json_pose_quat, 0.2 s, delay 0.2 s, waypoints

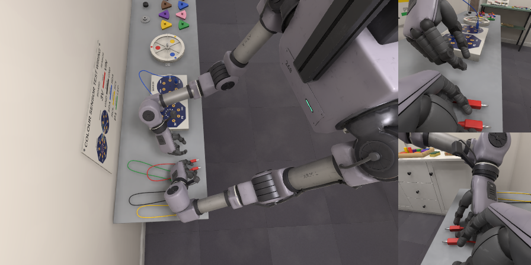R 378 -69 868, -61 6 -79, 29 95 -15, 11, tips 15 28 124, 22 65 126, 5 44 74, -11 40 66, -27 38 60. L 362 20 815, -60 -8 -79, -31 94 15, 10, tips 15 -29 124, 22 -65 125, 5 -43 74, -11 -40 66, -27 -37 59. Base. Camera 455 238 1812, -16 -35 -92, -96 29 6
{"right": {"position": [0.378, -0.069, 0.868], "rotation": [0.324, -0.162, -0.932, 0.023], "gripper": 0.011, "thumb": [0.015, 0.028, 0.124], "index": [0.022, 0.065, 0.126], "middle": [0.005, 0.044, 0.074], "ring": [-0.011, 0.040, 0.066], "little": [-0.027, 0.038, 0.060]}, "left": {"position": [0.362, 0.020, 0.815], "rotation": [0.322, 0.175, -0.930, -0.018], "gripper": 0.010, "thumb": [0.015, -0.029, 0.124], "index": [0.022, -0.065, 0.125], "middle": [0.005, -0.043, 0.074], "ring": [-0.011, -0.040, 0.066], "little": [-0.027, -0.037, 0.059]}, "base": [0.000, 0.000, 0.000]}

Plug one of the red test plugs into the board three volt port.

{"right": {"position": [0.377, -0.070, 0.868], "thumb": [0.014, 0.029, 0.125], "ring": [-0.012, 0.040, 0.065], "little": [-0.027, 0.037, 0.059]}, "left": {"position": [0.361, 0.021, 0.812], "rotation": [0.325, 0.176, -0.929, -0.020], "gripper": 0.008, "thumb": [0.015, -0.032, 0.124], "index": [0.022, -0.062, 0.125], "ring": [-0.012, -0.041, 0.066]}, "base": [0.000, -0.001, 0.000]}
